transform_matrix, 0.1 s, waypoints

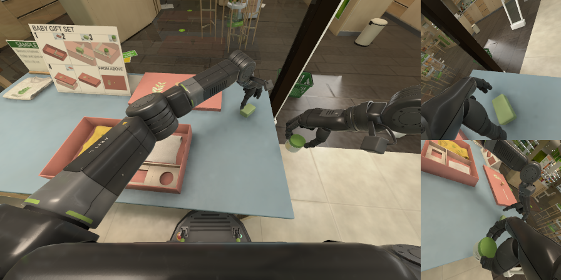R 354 -284 139, 0 0 -100, 70 72 0, 40, tips 15 18 124, 24 73 126, 6 74 125, -10 43 56, -22 41 51. L 601 -180 78, 0 0 -100, -70 72 0, 92, tips 15 7 124, 24 -100 125, 6 -100 125, -10 -40 66, -22 -39 60. Base. Head 0 52. Camera 110 -2 516, 54 0 -84, 0 -100 0
right matrix: -0.716 0.699 -0.001 0.354 0.699 0.716 -0.002 -0.284 -0.001 -0.002 -1.000 0.139; gripper: 0.040; thumb: 0.015 0.018 0.124; index: 0.024 0.073 0.126; middle: 0.006 0.074 0.125; ring: -0.010 0.043 0.056; little: -0.022 0.041 0.051
left matrix: -0.718 -0.696 0.000 0.601 -0.696 0.718 0.005 -0.180 -0.004 0.003 -1.000 0.078; gripper: 0.092; thumb: 0.015 0.007 0.124; index: 0.024 -0.100 0.125; middle: 0.006 -0.100 0.125; ring: -0.010 -0.040 0.066; little: -0.022 -0.039 0.060
base: 0.000 0.000 0.000
head: -0.002 0.909

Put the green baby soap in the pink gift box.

right matrix: -0.722 0.692 -0.001 0.348 0.692 0.722 0.007 -0.279 0.006 0.004 -1.000 0.138; gripper: 0.025; thumb: 0.016 0.034 0.121; index: 0.023 0.066 0.124; middle: 0.006 0.067 0.123; ring: -0.010 0.043 0.055; little: -0.021 0.041 0.051
left matrix: -0.726 -0.688 -0.002 0.604 -0.688 0.726 0.001 -0.185 0.001 0.002 -1.000 0.072; index: 0.024 -0.100 0.126; ring: -0.010 -0.040 0.065; little: -0.021 -0.039 0.060
head: 0.002 0.907
